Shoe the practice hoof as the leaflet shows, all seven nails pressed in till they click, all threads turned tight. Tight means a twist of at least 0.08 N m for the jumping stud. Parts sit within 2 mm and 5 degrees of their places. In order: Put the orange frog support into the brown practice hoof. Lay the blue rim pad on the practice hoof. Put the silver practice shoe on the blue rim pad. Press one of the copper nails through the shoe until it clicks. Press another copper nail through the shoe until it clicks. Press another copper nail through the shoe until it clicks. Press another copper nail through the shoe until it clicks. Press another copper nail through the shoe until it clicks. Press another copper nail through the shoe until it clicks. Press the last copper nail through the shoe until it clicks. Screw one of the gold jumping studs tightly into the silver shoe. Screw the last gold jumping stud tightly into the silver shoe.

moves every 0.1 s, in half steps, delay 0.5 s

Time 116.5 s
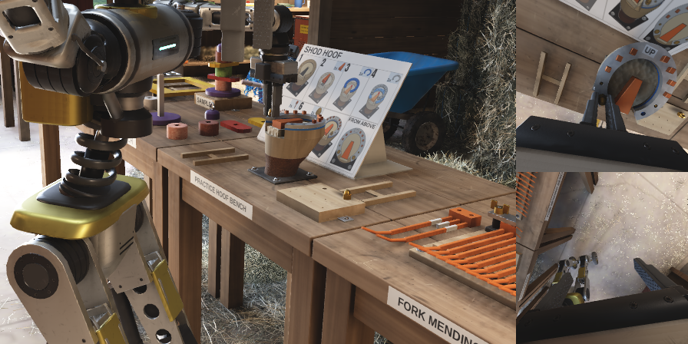C517 R500517418500600500475500403110e431483417 L516577621500600500550500413014e454525656

L500500500500502500510
L500500500500502500508
hold
hold
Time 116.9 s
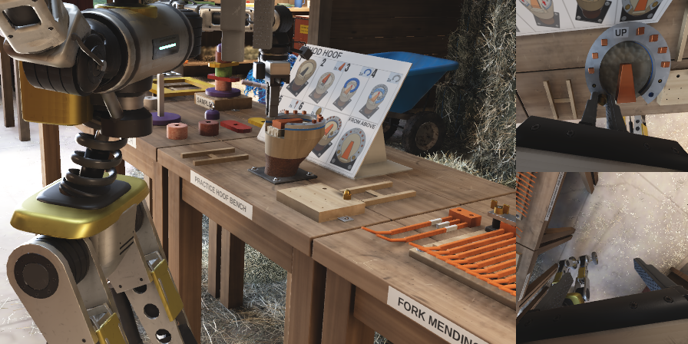C517 R500517418500600500475500403110e431483417 L516577621500600500523500403016e454526656

hold
hold
L500482500500498500504
L502464496500494500500
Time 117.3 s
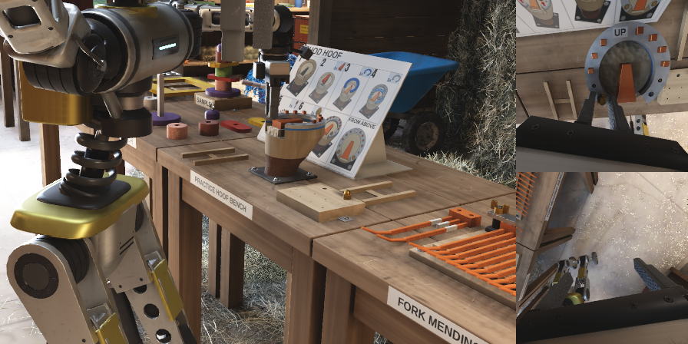C517 R500517418500600500475500403110e431483417 L516577621500600500522500403024e454526656

L511454479500478500500
L525454460501458502500
L537472440501434502500
L544492424500418500500
L548504416499410498500
L550510415499404498500
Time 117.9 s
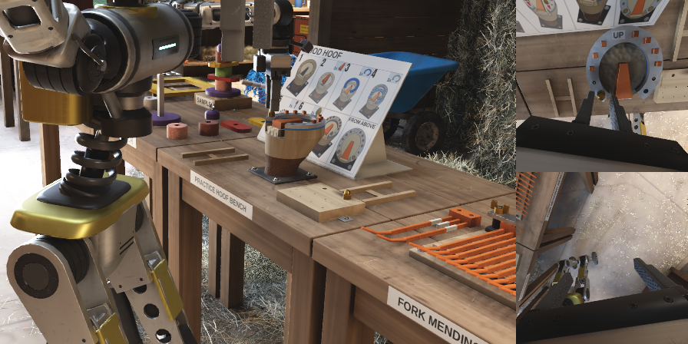C517 R500517418500600500475500403110e431483417 L517570619501600500530500405028e457526657

L550514415500402500500
L550514412500404500500
L550514412499404498500
L550512412500404497500e595508443
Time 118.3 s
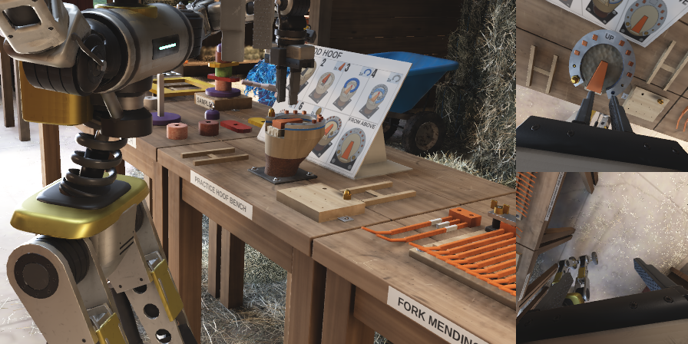C517 R500517418500600500475500403110e431483417 L527567603500600500577500436028e480526656

L549514413500404497500e586506435
L550518415499404498500
L546538420499410498500
L543562428500420500500
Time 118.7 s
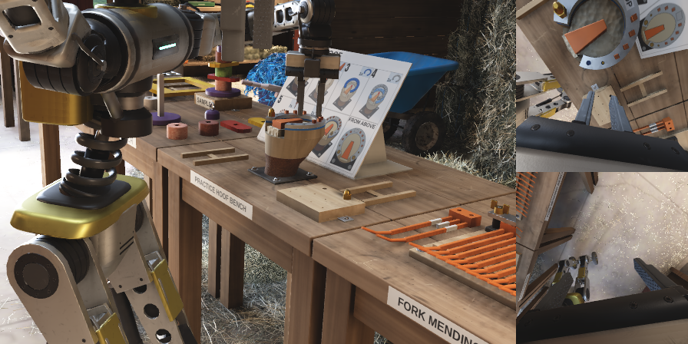C517 R501517418500600500475500403110e431483417 L538570584499600500600501504028e505530646

L530586448500442500500
L516600469499464498500
L507596487499482498500
L503580498
